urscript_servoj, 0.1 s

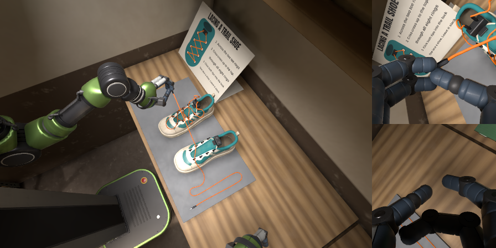R joints 21 -17 128 38 -59 100, 496 -330 243, 55 -29 -78, -69 -69 -23, 0, tips 0 -11 146, 12 18 146, -12 -21 97. L joints 0 -19 132 7 -87 28, 490 240 255, 86 22 -47, -34 -44 -83, 0, tips 0 5 129, 12 -6 132, -12 -3 130. Torso joints 743. Base. Camera 361 -136 800, 19 37 -91, 89 -45 0
servoj([0.3707, -0.2969, 2.2290, 0.6570, -1.0228, 1.7457]) # right
rq_move(255) # right
set_thumb([0.000, -0.011, 0.146]) # right
set_index([0.012, 0.018, 0.146]) # right
set_middle([-0.012, -0.021, 0.097]) # right
servoj([0.0086, -0.3346, 2.3093, 0.1231, -1.5192, 0.4890]) # left
rq_move(255) # left
set_thumb([0.000, 0.005, 0.129]) # left
set_index([0.012, -0.006, 0.132]) # left
set_middle([-0.012, -0.003, 0.130]) # left
set_torso([0.743])
set_base([0.000, 0.000, 0.0000])

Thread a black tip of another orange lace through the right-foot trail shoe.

servoj([0.3700, -0.2972, 2.2292, 0.6562, -1.0226, 1.7456]) # right
set_middle([-0.012, -0.022, 0.097]) # right
servoj([0.1402, -0.3160, 2.3602, 0.1935, -1.5969, 0.3869]) # left
rq_move(254) # left
set_thumb([0.000, 0.002, 0.127]) # left
set_index([0.012, -0.002, 0.129]) # left
set_middle([-0.012, -0.001, 0.129]) # left
set_base([0.000, 0.000, -0.0001])
